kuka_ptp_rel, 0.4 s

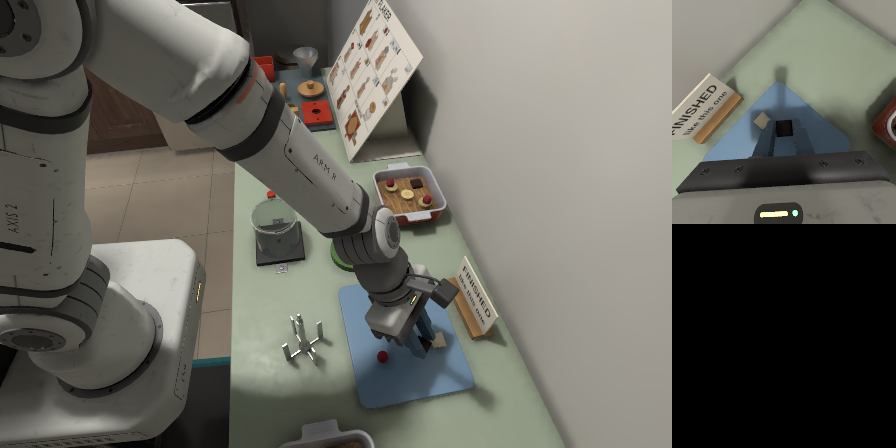R joints -2 22 126 -69 21 -76, 564 -52 72, 40 -31 -86, -62 -79 0, 24. Torso joints 483. Camera 416 -259 626, 5 63 -77, 100 -8 -1

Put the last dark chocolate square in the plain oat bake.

PTP_REL {A1 -9.52, A2 -1.24, A3 -0.78, A4 3.03, A5 -0.72, A6 -5.53}
GRIP(21.0)
